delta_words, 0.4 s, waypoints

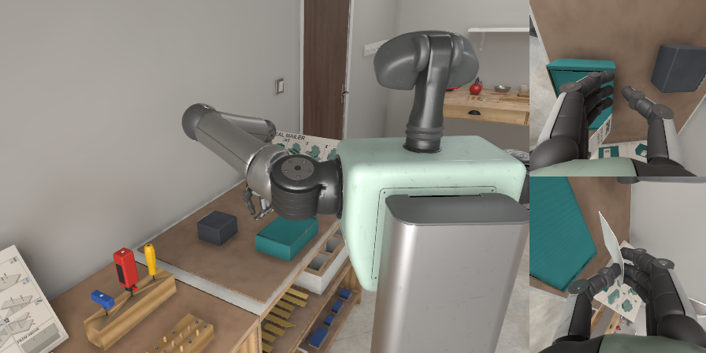R 77 635 1257, -41 46 79, -42 -86 29, 0, tips 0 -3 141, 23 12 146, 0 9 144, -23 11 147. L -50 663 1194, -11 99 6, -83 -12 55, 11, tips 0 15 145, 23 -14 147, 0 -14 147, -23 -14 147. Base. Camera 1654, -1 40 92, 100 3 0

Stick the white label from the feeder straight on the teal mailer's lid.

R right 2t500516489i500500500m500481491r500500500 L up 1 away 1 open 1t500501500i500500500m500500500r500500500 B500500500
